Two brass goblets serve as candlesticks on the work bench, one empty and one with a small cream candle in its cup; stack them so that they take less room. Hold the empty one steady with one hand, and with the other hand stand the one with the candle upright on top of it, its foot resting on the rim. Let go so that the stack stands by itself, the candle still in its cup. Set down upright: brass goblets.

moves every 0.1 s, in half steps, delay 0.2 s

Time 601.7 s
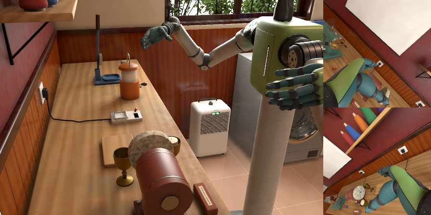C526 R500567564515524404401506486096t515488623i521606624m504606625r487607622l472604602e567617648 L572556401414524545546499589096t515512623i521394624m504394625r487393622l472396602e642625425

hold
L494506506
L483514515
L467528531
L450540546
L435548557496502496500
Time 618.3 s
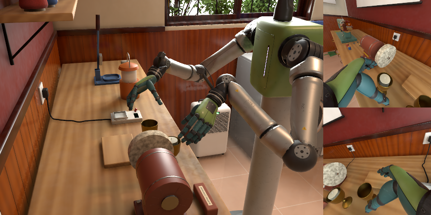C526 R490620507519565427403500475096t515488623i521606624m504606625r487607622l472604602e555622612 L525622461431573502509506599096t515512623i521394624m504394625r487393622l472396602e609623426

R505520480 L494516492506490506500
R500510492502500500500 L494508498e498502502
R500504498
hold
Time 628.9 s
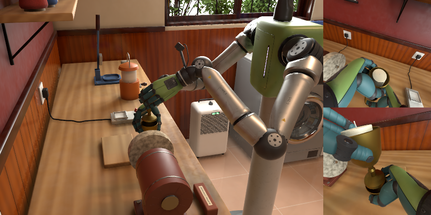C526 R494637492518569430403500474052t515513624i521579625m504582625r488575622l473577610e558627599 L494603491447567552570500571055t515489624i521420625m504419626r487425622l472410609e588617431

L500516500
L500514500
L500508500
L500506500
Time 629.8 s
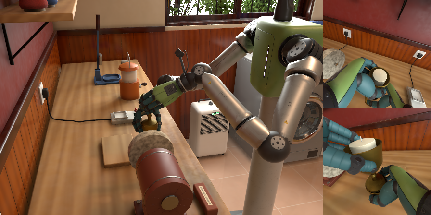C526 R494637492518569430403499474052t515513624i521579625m504582625r488575622l473577610e558627599 L494608491447567552570501571055t516490624i521420625m504420625r487426622l472410609e591619431

Lt499492500i500504500m500503500r500500499
Lt500500501i500500501m500500501r500499500
Lt500501500i500499500m500499500l500499500
Lt500501500i500498500m500498500r500498500l500498499
Lt500502499i500498499m500498499r500497500l500497499
Lt500503500i500497500m500497500r500497500l500496499
Lt500507500i500492500m500491500r500488500l500493497
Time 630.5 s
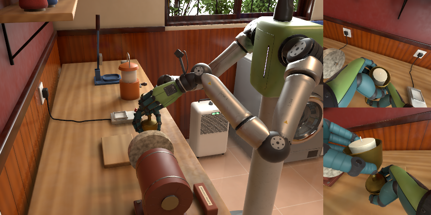C526 R494637492518569430403499474052t515513624i521579625m504582625r488575622l473577609e558627599 L494608491447567552570500571058t516491625i521418626m504418626r487425622l472410609e591619431

Li500491500m500491500r500484500l500493497
Lt499504500r500487500l500495498
hold
Ll500501500
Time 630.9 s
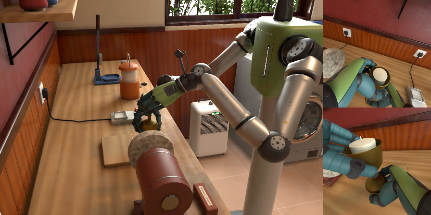C526 R494637492518569430403499474052t515513624i521579625m504582625r488575622l473577609e558627599 L494609491447567552570500571072t516497624i521411625m504410626r487413622l473406607e591619432

Ll500503501
Rt501508500i500496500m500497500 L502498498t500505500i500495500m500495500r500495500l500498499
Rt501500500i500499500m500499500r500499500 L506492494t500510500i500492501m500489500r500490500l500494497
Rt500499500i500501500m500501500r500501500l500501500 L515484487t500512499i500488499m500487500r500487500l500492496
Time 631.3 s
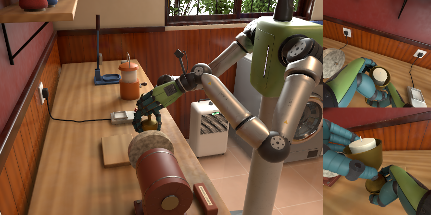C526 R494637492518569430403499474053t515513624i521579625m504582625r488575622l473577609e558627599 L494609491447567552570500571076t515499624i521408625m504408625r487407622l472405607e591619432

Rt500499500i500502500m500502500r500502500l500502500 L523472479r500492500e513478473
Rt500499500i500502500m500503500r500503500l500503500 L531460469
Rt500498500i500503500m500503500r500504500l500504500 L538448460i500497499r500499500l500498499
Rt500492500i500509500m500508500r500513500l500510500 L544444456
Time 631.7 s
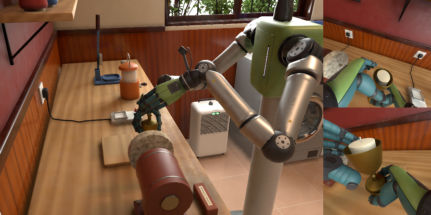C526 R494637492518569430403500474057t515510624i521581626m504584626r488576622l473578610e558627599 L498604488447567552570500571096t515511623i521397625m504394626r487394622l472397603e593617428

Rt500488500i500514500m500512500r500517500l500514498 L548440454
R498498502t500485500i500516500m500516500r500517499l500515496 L546444456
R498492508t500485498i500513499m500515499r500518499l501511495 L540448462
R495482518l500508496 L529460469
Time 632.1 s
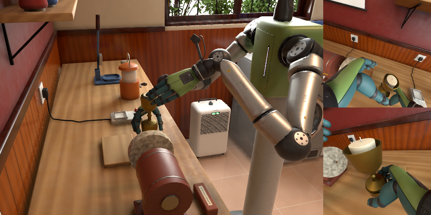C526 R494637492518569430403500474078t515500625i521593626m504594626r487592622l472591608e558627599 L507591478447567552570500571096t515512623i521394624m504394626r487393622l472395602e598609420

R493470530t500495499i500506499m500504500l499507497 L521474479
R488460542r500502500l499506497 L511486488
R484448551l499505497e480476541
R483440559
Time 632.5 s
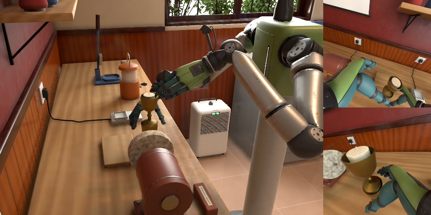C526 R493632497518569430403500474096t515488623i521605624m504606625r487606621l473601604e557626602 L513584472447567552570500571096t515512623i521394624m504394626r487393622l472395602e604603414

R483438561
R483442559
R484446553
R488460542
